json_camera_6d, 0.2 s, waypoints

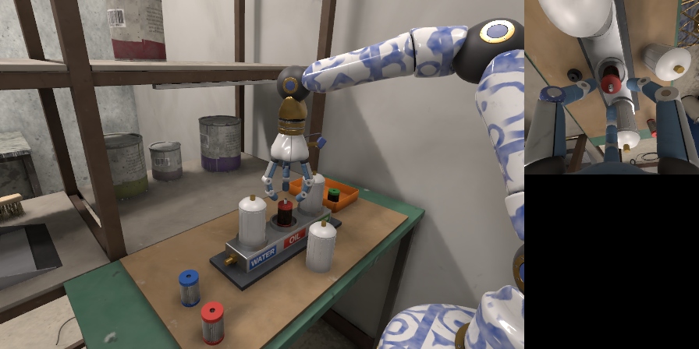R 60 43 681, -3 92 38, -3 38 -93, 50, tips 0 -33 147, 29 17 147, -29 16 147. Base. Camera 460, 3 -92 -38
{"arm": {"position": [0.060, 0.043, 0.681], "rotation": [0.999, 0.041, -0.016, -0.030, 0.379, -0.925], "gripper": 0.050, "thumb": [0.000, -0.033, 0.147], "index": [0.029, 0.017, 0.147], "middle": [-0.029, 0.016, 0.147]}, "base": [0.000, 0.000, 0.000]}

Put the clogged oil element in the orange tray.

{"arm": {"position": [0.058, 0.076, 0.694], "rotation": [0.999, 0.040, -0.015, -0.029, 0.378, -0.925], "gripper": 0.032, "thumb": [0.000, -0.024, 0.147], "index": [0.019, 0.011, 0.147], "middle": [-0.020, 0.011, 0.147]}, "base": [0.000, 0.000, 0.000]}
